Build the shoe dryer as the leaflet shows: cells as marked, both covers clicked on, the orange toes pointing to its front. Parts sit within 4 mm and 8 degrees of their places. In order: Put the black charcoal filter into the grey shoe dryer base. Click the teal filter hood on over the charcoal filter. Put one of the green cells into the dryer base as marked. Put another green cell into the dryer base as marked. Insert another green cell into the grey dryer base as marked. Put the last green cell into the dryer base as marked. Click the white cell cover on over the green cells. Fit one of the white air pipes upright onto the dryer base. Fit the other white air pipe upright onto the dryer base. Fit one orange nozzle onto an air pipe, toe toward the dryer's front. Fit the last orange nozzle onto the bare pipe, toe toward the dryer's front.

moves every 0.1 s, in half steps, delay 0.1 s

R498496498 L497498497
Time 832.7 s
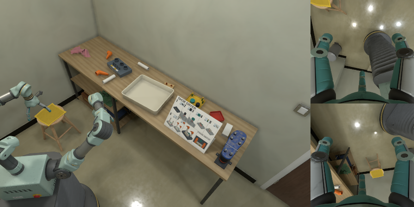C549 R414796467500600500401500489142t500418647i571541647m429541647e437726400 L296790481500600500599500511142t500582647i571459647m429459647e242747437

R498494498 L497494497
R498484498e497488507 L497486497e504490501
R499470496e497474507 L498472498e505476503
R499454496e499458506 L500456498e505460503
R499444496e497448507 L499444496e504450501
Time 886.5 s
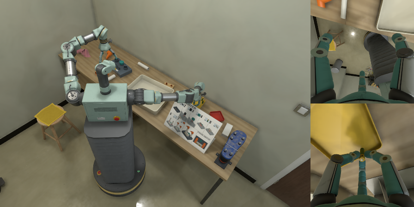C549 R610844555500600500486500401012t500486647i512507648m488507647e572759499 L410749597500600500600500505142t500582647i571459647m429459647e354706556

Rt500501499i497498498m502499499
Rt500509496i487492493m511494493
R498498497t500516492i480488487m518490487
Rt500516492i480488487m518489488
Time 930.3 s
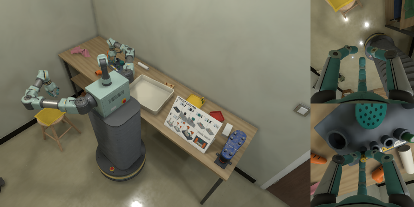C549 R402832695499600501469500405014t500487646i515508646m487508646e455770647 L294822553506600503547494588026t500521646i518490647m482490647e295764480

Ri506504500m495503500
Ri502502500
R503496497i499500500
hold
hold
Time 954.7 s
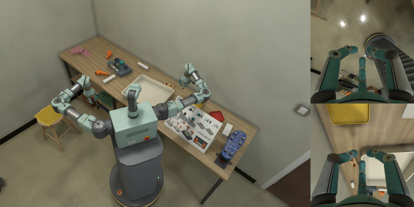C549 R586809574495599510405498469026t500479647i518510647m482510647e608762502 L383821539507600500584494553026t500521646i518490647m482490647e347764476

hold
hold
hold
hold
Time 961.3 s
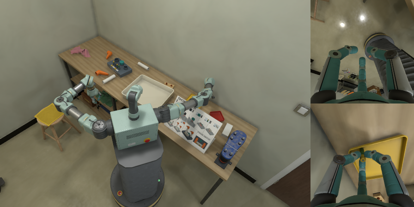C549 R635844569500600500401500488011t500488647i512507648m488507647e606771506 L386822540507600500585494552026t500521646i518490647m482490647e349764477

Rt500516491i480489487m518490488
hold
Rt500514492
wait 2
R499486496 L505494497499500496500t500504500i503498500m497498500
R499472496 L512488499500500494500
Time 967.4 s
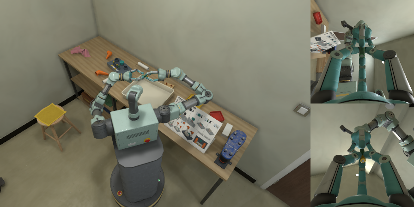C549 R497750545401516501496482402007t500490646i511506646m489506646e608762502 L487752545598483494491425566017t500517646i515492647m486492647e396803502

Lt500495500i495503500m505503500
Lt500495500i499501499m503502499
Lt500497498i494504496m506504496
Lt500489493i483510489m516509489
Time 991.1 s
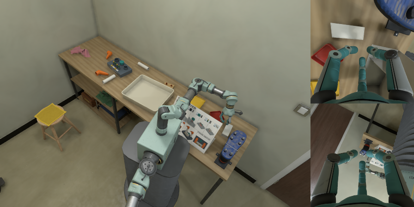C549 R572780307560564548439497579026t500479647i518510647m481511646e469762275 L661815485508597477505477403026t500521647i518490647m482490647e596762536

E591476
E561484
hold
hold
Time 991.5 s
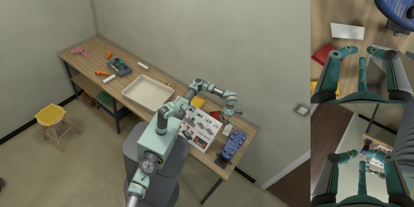C549 R572780307560564548439497579026t500479647i518510647m481511646e469762275 L661815485508597477505477403026t500521647i518490647m482490647e596762536

hold
hold
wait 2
L499508513501490501500t500503500i503498500m497498500
L504522525503480506500t500511500i510494500m490494500
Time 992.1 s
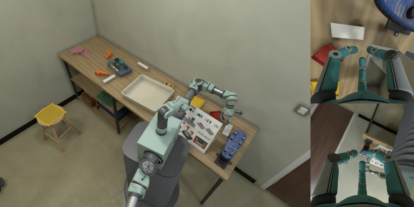C549 R572780307560564548439497579026t500479647i518510647m481511646e469762275 L661815485508597477505477403026t500521647i518490647m482490647e596762536

L506532535505470507500t500519500i517490500m483490500
L507538539505462510500t500524500i522488500m478488500
L509540538507458510500t500523500i521488500m479488500
L510540536507456510500
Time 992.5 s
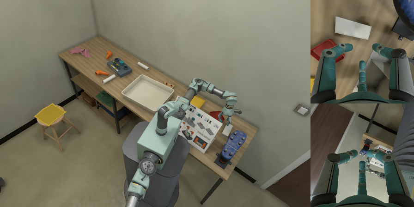C549 R572780307560564548439497579026t500479647i518510647m481511646e469762275 L662821491507598481524480405070t500544647i537479647m463479647e596763536

L513540533507458510500
L513542531506458508500
L517544526507458507500
L519546520509456505500
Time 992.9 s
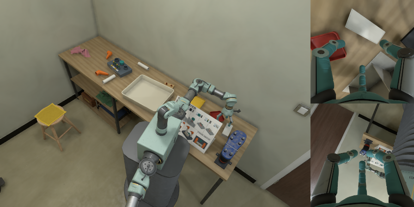C549 R572780307560564548439497579026t500479647i518510647m481511646e469762275 L664828496506599486546485412092t500555647i547473647m453473647e598764536

L523542505509456505500
L524540489507456504500
L524528474507458504500
L522516461507462504500
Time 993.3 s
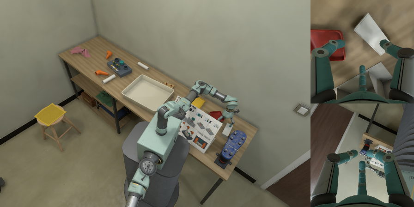C549 R572779307560564548439497579026t500479647i518510647m481511646e469762275 L668836498505600492568491427093t500555647i547473647m453473647e602766532

L517504455506468503500
L511496459504476501500
L503494473
L501496487
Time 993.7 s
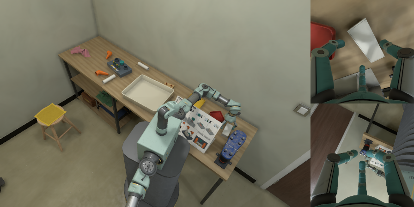C549 R572780307560564548439497579026t500479647i518510647m481511646e469762275 L672838491504600497582495443093t500555647i547473647m453473647e609769527

hold
hold
hold
L499514499
L501530499
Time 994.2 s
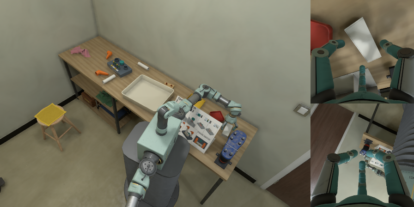C549 R572779307560564548439497579026t500479647i518510647m481511646e469762275 L672838490504600497583495444093t500555647i547473647m453473647e609770526

L501540499
L501538499
L500532500
L497526500
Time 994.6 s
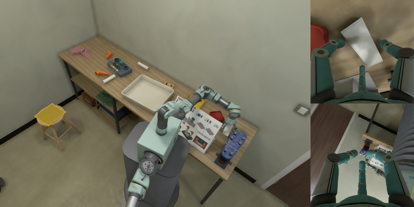C549 R572780307560564548439497579026t500479647i518510647m481511646e469762275 L673844490504600497583495444093t500555647i547473647m453473647e610772525

L497514500
hold
hold
hold
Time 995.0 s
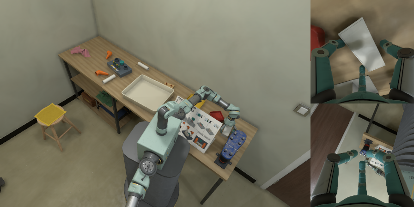C549 R572780307560564548439497579026t500479647i518510647m481511646e469762275 L673848490504600497583495444093t500555647i547473647m453473647e610773525

Lt500487500i494504500m507504500
hold
hold
Lm502501500
Lt500495499i497502499m502501499
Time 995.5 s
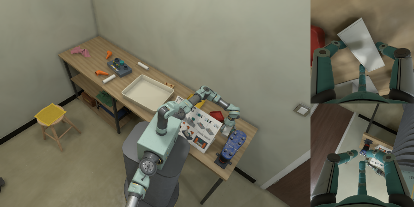C549 R572780307560564548439497579026t500479647i518510647m481511646e469762275 L673848490504600497583495444078t500544647i542476647m458476647e610773525

Lt500492498i495502499m503502499
Lt500491498i494503499m504503499
Lt500491498i493504499m505504499
Li494506499m505505499
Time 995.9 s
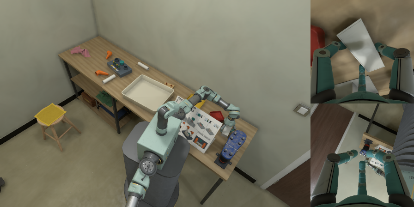C549 R572780307560564548439497579026t500479647i518510647m481511646e469762275 L673848490504600497583495444075t500540646i540475646m459475646e610773525

Li494507500m505506500
hold
hold
R502496507497498497500t500492500i508505500m493504501 L497488500
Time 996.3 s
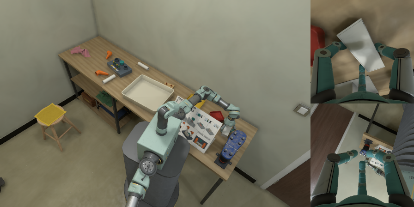C549 R572780307560564548439497579026t500479647i518510647m481511646e469762275 L673848490504600497583495444073t500540646i540475647m459476647e610773525

R508494512496494496500t500484500i515509500m486508501 L497476500
R517492523491490492500t500479500i519511500m482511500 L499454501
R524492530488488489500 L496436502500496500500
R531490540485484486500 L482412508494484503500
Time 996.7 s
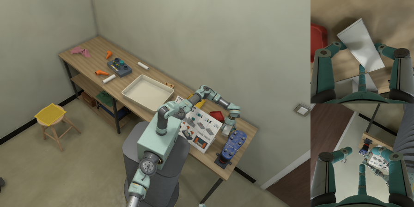C549 R574779311560564548435503576065t500458647i535520647m465520647e472762274 L673842490504600497583495445073t500540646i540476647m459476647e610771526

R537488548484480482500 L464396513489470509500
R540486554482478481500 L448390518485462513500
R543484556481476480500 L443396515484458515500
R543484556478476480500 L441400511485458516500
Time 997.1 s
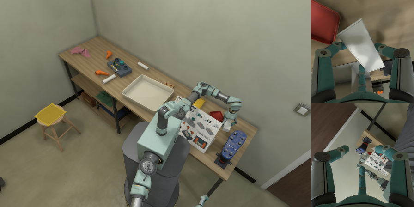C549 R581777318560563549428516568072t500456647i538522647m462522647e479763272 L667826492500600492591496459073t500540646i540476647m459476647e606767530

R545484555478476480500 L441404505487458518500
R545486555479478481500 L442404501487458520500
R545486555481478480500 L442406495487458520500
R543484556481478480500 L441406487488458522500
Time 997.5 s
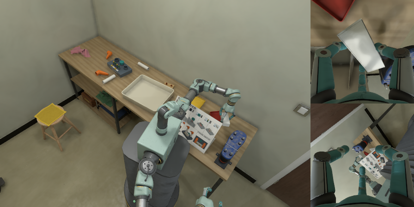C549 R589775328561562550422532554072t500456647i538522647m462522647e492764271 L657810492493598482599504484073t500540646i540476647m459476647e599762535

R542484555479478478500 L443406480488458522500
R542484555479478478500e577490503 L445406471490458523500
R543486553479478478500e578488507 L449408464490458523500
R545486555479478481500e577486511 L453412454491460524500
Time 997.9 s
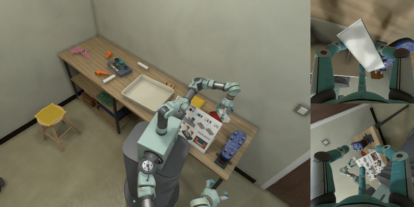C549 R597772338562561550421548538072t500456647i538522647m462522647e506763271 L647794488487595473598516509073t500540646i540476647m459476647e596760536

R545486555479478481500 L458414445493460526500
R543486553481478480500 L462420438494462527500
R543484553479478478500 L466422431494462527500
R543484553479478478500 L471426422494462527500
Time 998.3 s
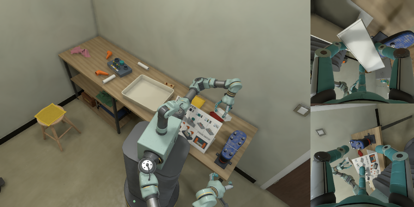C549 R606770347562560551424561521072t500456647i538522647m462522647e519761273 L640779479480591465589532531073t500540646i540476647m459476647e599759534

R543484553479478478500 L475430412493462529500
R543484553479478478500 L482434399494464530500e563496447
R542486555479478478500 L487438387495468528500e571494435
R543486553478480480500 L494444377497474521500e578490422
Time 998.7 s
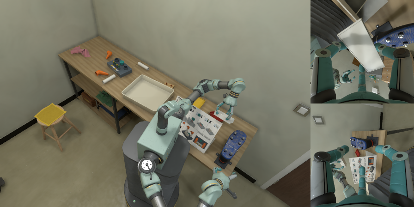C549 R615768358562558552432573500072t500456647i538522647m462522647e535758278 L636766460473585456572549550073t500540646i540476647m459476647e611758525

R543484553478480480500 L500450370498482514500
R543484553479480478500 L504458365499490507500
R542484555479478478500 L511466364
R543486553479478478500 L516474362
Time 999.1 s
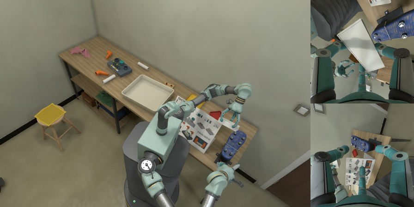C549 R623766368563557552443580482072t500456647i538522647m462522647e546755284 L638759437471584453564553555073t500540646i540476647m459476647e625756508

R543484553479480478500 L520482363
R543484553479480478500e553476540 L523492363
R542484555479480478500 L527500364
R540486554479480478500 L529510369
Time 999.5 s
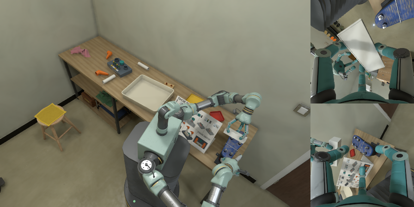C549 R631763377563556553456583465072t500456647i538522647m462522647e555750291 L642757413471583453564553555073t500540646i540476647m459476647e635754488

R537488551481482480500 L529520380
R531490540484486485500 L523528407
R522492529488490489500 L514528437
R511492515493494493500 L506520470
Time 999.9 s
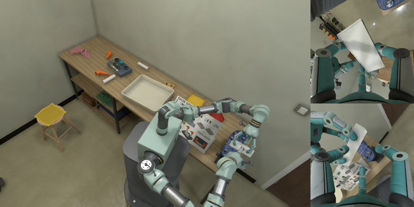C549 R638762385564556553468582452072t500456647i538522647m462522647e562747297 L647762396471583453564553555073t500540646i540476647m459476647e638755474

R502494507 L500508489
hold
hold
hold
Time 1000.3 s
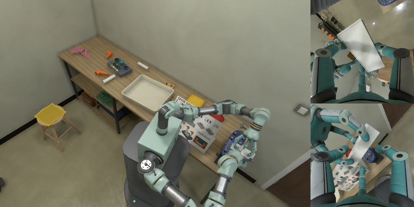C549 R638762386564555553470582451072t500456647i538522647m462522647e563747298 L647763394471583453564553555073t500540646i540476647m459476647e639756473

R497498500
hold
R497500500503498497500
R500504500508496494500
R504510504510496493500
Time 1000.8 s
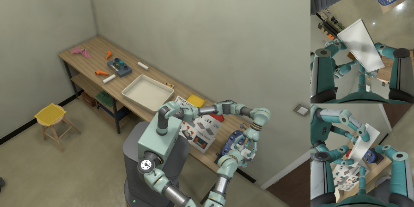C549 R639762386564554555472583452072t500456647i538522647m462522647e563748298 L648763395471583453564553555073t500540646i540476647m459476647e639756473

R510514509
R516516515
R521516519
R518514519
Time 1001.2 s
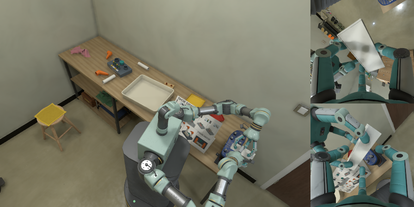C549 R642765388564551557474585454072t500456647i538522647m462522647e565753299 L648763394471583453564553555073t500540646i540476647m459476647e639756473

R515510516
R509506511
hold
hold
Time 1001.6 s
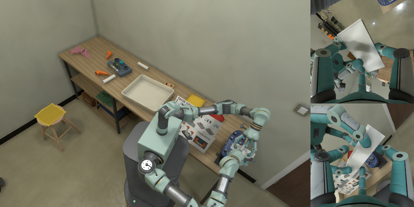C549 R644767391565551557474585454072t500456647i538522647m462522647e567754301 L648763395471583453564553555073t500540646i540476647m459476647e639756473

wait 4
R494496497
hold
hold
hold
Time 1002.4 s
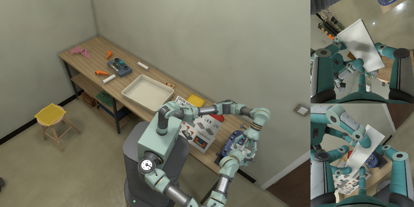C549 R644767390565551557474585454072t500456647i538522647m462522647e567754301 L648763394471583453564553555073t500540646i540476647m459476647e639756473

hold
Rt500505500i495497500m504497500
hold
Rt500505500m504497500
Rt500506500i495497500m504497500
Rt500506500i495497500m504498500
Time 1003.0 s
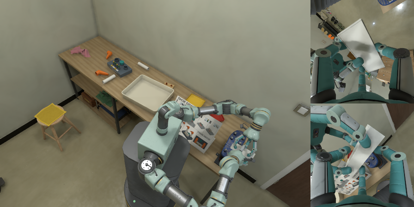C549 R644767390565551557474585454063t500461647i534520647m466520647e567754301 L648763394471583453564553555073t500540646i540476647m459476647e639756473

Rt500506500i495497500m504498500
Rt500506500i495497500m504498500
Rt500506500i495497500m504498500
Rt500506500i495497500m504498500
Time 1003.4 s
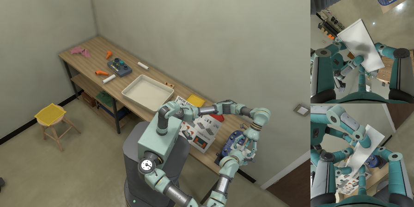C549 R644767390565551557474585454050t500468647i528516647m470517647e567754301 L648763394471583453564553555073t500540646i540476647m459476647e639756473

Rt500500499i495497499m504498500
Ri494496499m504497500
Ri494496499m500499500
Rt500501500m499500500
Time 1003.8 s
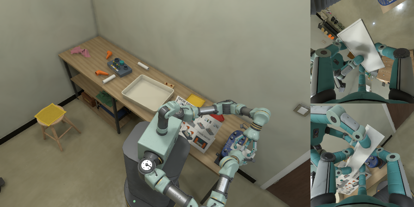C549 R644767390565551557474585454043t500468647i523514647m474515647e567754301 L647763394471583453564553555073t500540646i540476647m459476647e639756473

Rt500501500i495496500
Ri495496499
Ri494496499
Ri493495499
hold
Ri493494499
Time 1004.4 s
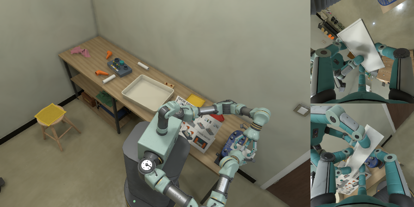C549 R644767390565551557474585454042t500468647i520513648m473515647e567754301 L648763395471583453564553555073t500540646i540476647m460476647e639756473

Rt500501500i492494498
Ri492493498
Ri492493498
Ri492493498
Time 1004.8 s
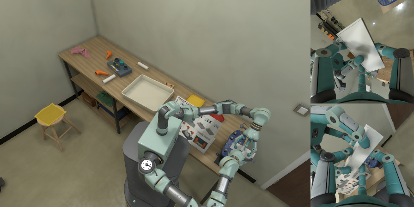C549 R644767390565551557474585454041t500467647i518512649m473515647e567754301 L647763395471583453564553555072t500540646i539477647m460476647e639755473

Ri491493498
Ri490492497
Ri490491497
Ri489491497
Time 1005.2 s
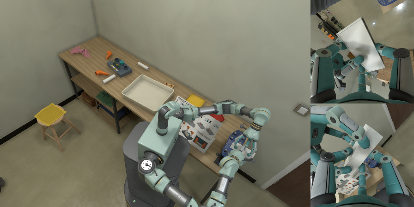C549 R644767390565551557474585454039t500466647i515511650m473515647e567754301 L647763395471583453564554555070t500539646i538477647m461477647e639755473

hold
Rt500509497i486489491m508495497
Rt500521492i473481479m522487489
Rt500531486i464475466m533481480
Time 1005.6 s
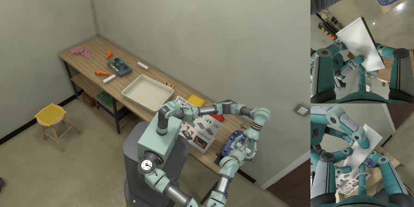C549 R644767390565551557474585454033t500467647i510511649m477513645e567754301 L647763395471583453564554555069t500538645i538478647m462477647e639755473

Rt500533484i466474465m527484481
R496498499t500533484i476474474m518486488
Rt500532485i478474475m516486489
hold
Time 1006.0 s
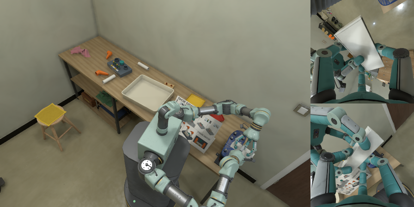C549 R644767390565550557474585454022t500468646i500510644m489509641e567754301 L647763394471583453564554555068t500539646i537477647m462476647e639756473

Ri479473475m515485489
hold
Ri479472475m514484489
Lt500501501i502500500m498500500
Rt500532484i480471475 Lt500499500i500500501m501500500
Lt500501500i501499500m499499500
Rt500533484i482471476m513484489 Lt500502499i502499500m497499500
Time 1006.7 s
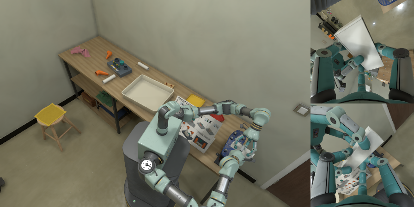C549 R644767390565551557474585454022t500467646i500509644m488509641e567754301 L647763394471583453564554555070t500540646i538476647m462475647e639756473

Lt500504500i503499500m495499500
Ri483471478m513485490 Lt500510500i508497500m491498500
Lt500512501i509496500m488497500
Li506498500m492498500
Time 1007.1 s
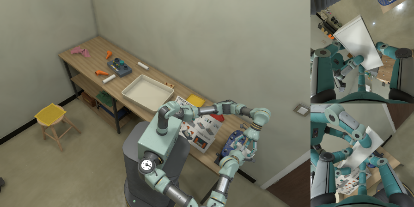C549 R644767390565551557474585454022t500467646i500509644m488508641e567754301 L648763394471583453564553555087t500549646i544473647m454472647e639756473

Rt500534483i485470478m512485490 Lm498500499
Lm502501500
Rm511485491
Ri486469479
L497492500
Ri487469480m510485492 L500484506
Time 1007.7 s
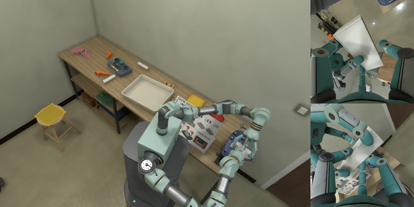C549 R644767390565551557474585454022t500467646i500509644m488508641e567754301 L648763395471583453564553555092t500554647i547473647m453473647e639755473

L503474511
L506468517
Ri488468480m509485492 L508466518
L506470517
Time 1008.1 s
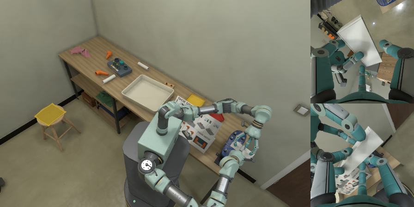C549 R644767390565551557474585454022t500466647i500508645m488508641e567754301 L649759397471583453564553555092t500554647i547473647m453473647e638752474

L503476511
Ri489469481m508485493
hold
hold
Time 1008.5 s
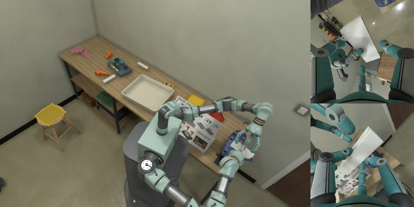C549 R644767390565551557474585454022t500466647i500508644m487507641e567754301 L650756399471583453564554555092t500554647i547473647m453473647e638749474

Rt500536482i490469482m507484493
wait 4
Ri491470483m507483493
hold
hold
